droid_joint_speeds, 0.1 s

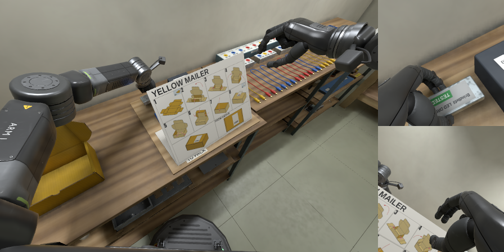R joints 65 66 -42 115 84 -44 7, 505 -202 1181, 44 37 -82, 63 52 58, 30, tips 15 25 125, 24 69 125, 6 70 125, -10 40 66, -21 39 59. L joints 87 21 -108 50 73 -49 82, 696 192 878, 4 -29 -96, -82 -56 14, 43, tips 14 -15 124, 23 -74 125, 6 -74 125, -10 -40 58, -21 -40 53. Torso joints 318. Base. Head 2 50. Camera 82 1 1403, 62 2 -79, 3 -100 0

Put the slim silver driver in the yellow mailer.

[0.00, -0.01, 0.00, -0.01, 0.00, 0.00, -0.01, 0.69, 0.000, 0.000, 0.000, 0.000, 0.000, 0.000, 0.000, 0.000, 0.000, 0.000, 0.000, 0.000, 0.000, 0.000, 0.000, 0.08, 0.04, 0.07, 0.06, 0.01, -0.11, -0.03, 0.70, 0.000, 0.000, 0.000, 0.000, 0.000, 0.000, 0.000, 0.000, 0.000, -0.002, -0.007, -0.009, -0.003, -0.008, -0.010, 0.000, 0.000, 0.000, 0.00, 0.00, 0.00]
